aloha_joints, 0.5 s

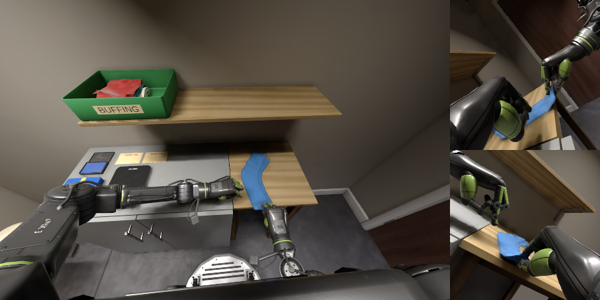R joints -22 43 -49 118 -83 -58 110, 322 -184 829, 71 2 -70, 70 -5 71, 0, tips 15 38 126, 16 53 126, 6 45 63, -10 43 56, -22 42 51. L joints 57 30 -105 91 25 21 28, 368 -90 857, 7 -68 -73, -5 73 -69, 0, tips 21 -44 80, 18 -46 124, 6 -43 74, -10 -40 66, -22 -38 60. Torso joints 475. Base. Camera 100 -7 1442, 67 -5 -74, -8 -100 0
[0.999, 0.519, -1.832, 1.594, 0.429, 0.366, 0.491, 0.00, 0.021, -0.044, 0.080, 0.018, -0.046, 0.124, 0.006, -0.043, 0.074, -0.010, -0.040, 0.066, -0.022, -0.038, 0.060, -0.378, 0.759, -0.848, 2.064, -1.456, -1.013, 1.923, 0.00, 0.015, 0.038, 0.126, 0.016, 0.053, 0.126, 0.006, 0.045, 0.063, -0.010, 0.043, 0.056, -0.022, 0.042, 0.051, 0.475, 0.000, 0.000, 0.000]

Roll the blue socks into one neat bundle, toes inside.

[0.999, 0.519, -1.832, 1.594, 0.429, 0.366, 0.491, 0.00, 0.021, -0.045, 0.081, 0.017, -0.047, 0.125, 0.006, -0.044, 0.074, -0.010, -0.040, 0.066, -0.022, -0.038, 0.060, -0.314, 0.820, -0.782, 2.260, -0.885, -0.997, 1.536, 0.00, 0.016, 0.054, 0.120, 0.018, 0.039, 0.121, 0.006, 0.044, 0.063, -0.010, 0.043, 0.056, -0.021, 0.041, 0.051, 0.475, 0.000, 0.000, 0.000]
